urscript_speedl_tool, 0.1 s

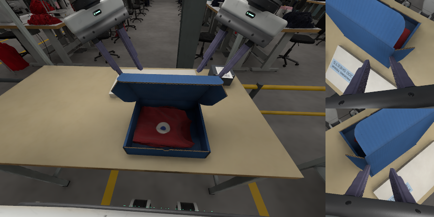R 142 196 316, -33 94 3, -68 -26 68, 50. L -100 196 329, 34 94 0, -75 27 -61, 50. Base. Head 3 49. Camera 1257, 0 75 66, 100 0 0

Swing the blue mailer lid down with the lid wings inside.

speedl(in_tool([0.028, -0.037, 0.026, -0.18, 0.02, -0.11]), a=5) # right
rq_move(156) # right
speedl(in_tool([0.028, 0.036, 0.022, 0.17, 0.04, 0.10]), a=5) # left
rq_move(155) # left
set_base([0.000, 0.000, 0.00])
set_head([0.00, 0.00])
